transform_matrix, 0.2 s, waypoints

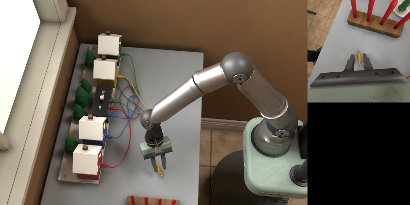R 489 178 43, -19 46 -87, 92 39 0, 25. Camera 463 724 1441, 5 -51 -86, -100 -9 0
matrix: -0.336 0.922 -0.193 0.489 0.801 0.387 0.456 0.178 0.495 -0.001 -0.869 0.043; gripper: 0.025

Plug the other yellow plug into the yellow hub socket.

matrix: -0.336 0.922 -0.193 0.489 0.801 0.387 0.456 0.178 0.495 -0.001 -0.869 0.027
